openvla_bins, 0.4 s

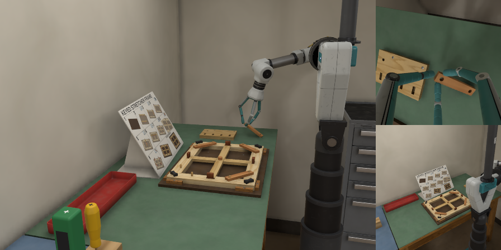R 309 -9 1811, -24 88 41, 82 41 -41, 21, tips 0 -16 198, 17 8 198, -15 7 198. Base. Camera 556, -2 -96 -27

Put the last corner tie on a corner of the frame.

115 88 114 135 121 140 9 128 128 128 128 128 129 128 128 128 128 128 128
